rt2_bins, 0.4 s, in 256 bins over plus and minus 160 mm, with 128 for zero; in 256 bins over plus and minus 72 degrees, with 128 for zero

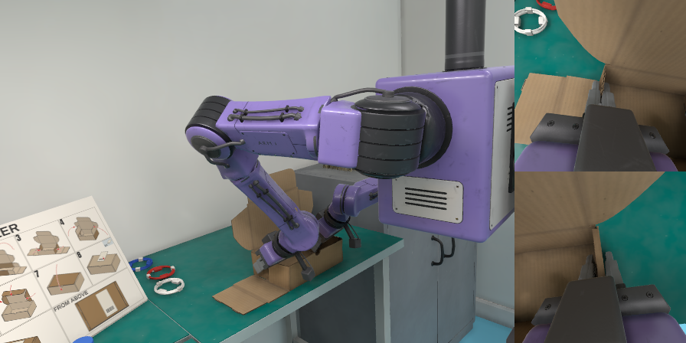R 485 -120 30, 62 -12 -78, -4 -99 12, 21. L 510 91 38, 76 -5 -65, -7 -100 0, 6. Base. Camera -207 752 504, 71 -67 -21, -70 -71 -9

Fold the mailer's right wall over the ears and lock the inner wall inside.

0 128 128 129 128 128 128 197 128 128 128 128 128 128 255 128 128 128
